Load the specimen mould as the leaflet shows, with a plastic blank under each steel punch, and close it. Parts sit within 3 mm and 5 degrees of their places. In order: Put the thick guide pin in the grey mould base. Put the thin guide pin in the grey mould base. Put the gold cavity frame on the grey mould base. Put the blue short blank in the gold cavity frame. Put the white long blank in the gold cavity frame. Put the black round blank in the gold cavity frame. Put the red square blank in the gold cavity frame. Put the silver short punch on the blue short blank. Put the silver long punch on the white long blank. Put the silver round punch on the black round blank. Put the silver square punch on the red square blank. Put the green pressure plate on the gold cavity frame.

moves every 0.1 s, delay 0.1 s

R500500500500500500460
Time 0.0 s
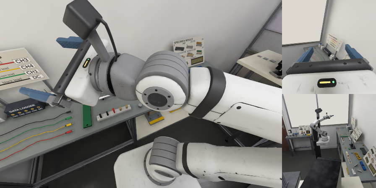C548 R453531297404506528525467591110e596548254

R497502502500500499460
R493505506499501497460
R486511513498502493460
R479517521497503490460
R473525532495505487460
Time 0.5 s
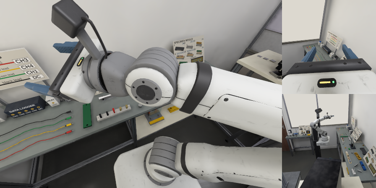C548 R449534300405513530524467591085e592545253

R470531542494507484460
R472536551493509483460
R478538557492511483500
R487539561492512484500
R496539563492512486500
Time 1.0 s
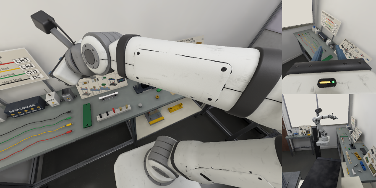C548 R435552324419543539528470591040e565527252

R504538563491512488500
R512538563491512489500
R519536562492512490500
R525535561492513491500
R531534559492513492500
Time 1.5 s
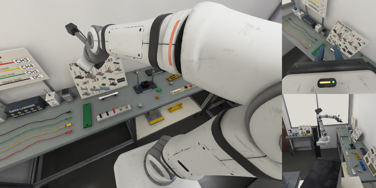C548 R439571356438564546541477588032e539518261

R536533556492513494500
R542531553492512495500
R547530550493512495500
R551529546493513496500
R554528542493513496500
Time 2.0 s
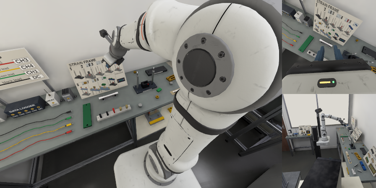C548 R459588385455577546557484581032e524516276

R557526538494512497500
R560525535494512497500
R563524531494512498500
R565523527495513499500
R567521522495513499500
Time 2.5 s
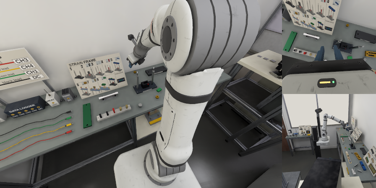C548 R489602404468584544572491568032e522517292

R569520517495512499500
R570519513496512499500
R571518509496512499500
R571517504496512500500
R572516500497512500500
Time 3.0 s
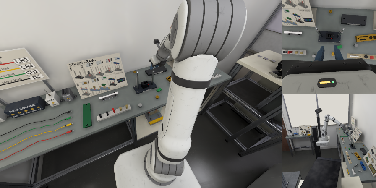C548 R524613412478588542585497552032e527520303

R572515496497513500500
R572513491498513500500
R571512487498512500500
R571511483498512500500
R570510479498512499500
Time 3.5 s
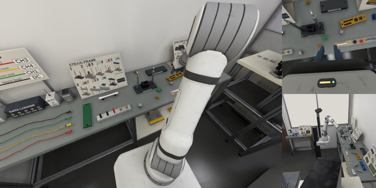C548 R561620409485589542594500533032e538522309

R568508475499512499500
R566507471499512499500
R563506468499512499500
R556504470499510499500
R546503473499509499500
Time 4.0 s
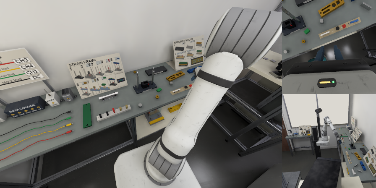C548 R596625395494590543599501512032e549524308

R533502479499506499500
R522501486500504499500
R512500493500502499500
hold
hold
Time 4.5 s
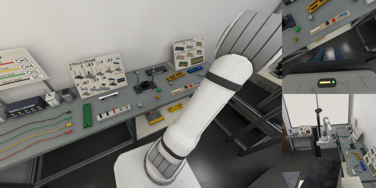C548 R609626387498590542600500504032e554525306

hold
hold
hold
B499500495
B499500487
B498500475
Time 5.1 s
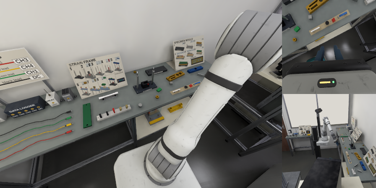C548 R609626387498591542600500504032e554525306

R501500499500501500500 B497500463
B495500451
B494500440
R501500499 B494499430
B493499419
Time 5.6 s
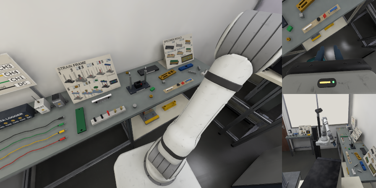C548 R609626387499591542600500504032e554525306

R501500500 B492500409
B493499400
B493498392
R501501501 B492500386
B490500381
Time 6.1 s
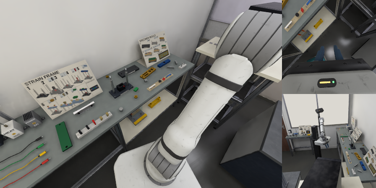C548 R609626387498591542600500504032e553525306

B491498378
B491497378
B488501378
B488500380
B493494388
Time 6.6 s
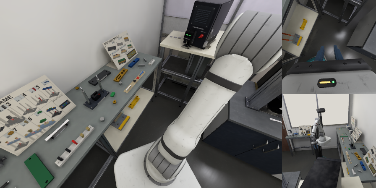C548 R610625387499590543600500504032e554525308

B491498393
B489502401
B492498405
B492497410
B491501420
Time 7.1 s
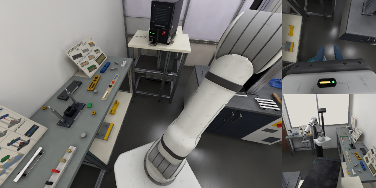C548 R610626387499591542600500503032e553525306

B492500425
R498497498 B494497435
B494499443
R498500500 B494500452
R497496496 B497498463
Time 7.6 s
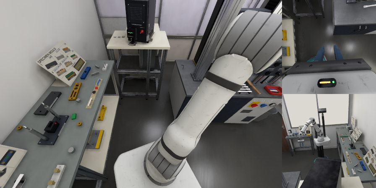C548 R609626387498591542600500504032e554525306

B498498473
B501499483
R498498498 B507499485
B515499486
B523499485
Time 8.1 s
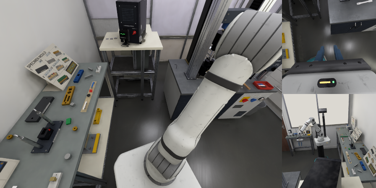C548 R609625387499590543600500504032e554525306

R499500501 B532500484
B539500481
R500501502 B544500478
B548500474
B552500471
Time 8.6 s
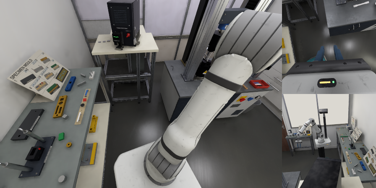C548 R609626387498591542600500504032e555525303

B554499468
B554499466
B553499465
B550499468
B546498470
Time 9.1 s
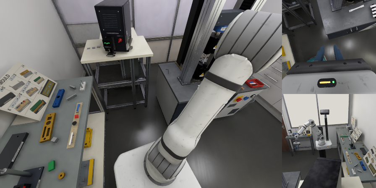C548 R609626387499591542600500504032e555525303

B541498473
R501499498 B535497478
B527497485
R500500500 B519497492
B511496499
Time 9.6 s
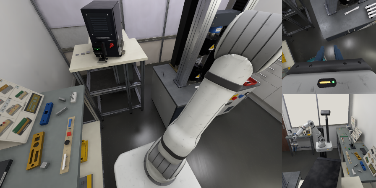C548 R609626387499591542600500504032e555525304

B504496503
B502496508
B502496516
B504496526
R499500501 B505496536
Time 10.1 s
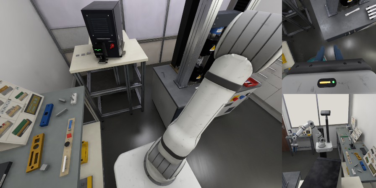C548 R609626387499591542600500504032e555525305

B507496546
R499500500500499500500 B508496557
B510497566
R499500501 B512497578
B514498588
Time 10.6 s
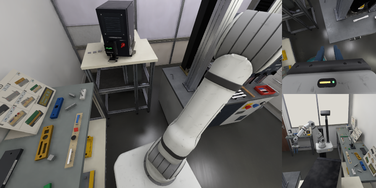C548 R609626387498591542600500504032e555525305

R499500501 B515498596
B516498605
R499500500 B516499616
B517500623
B518501629
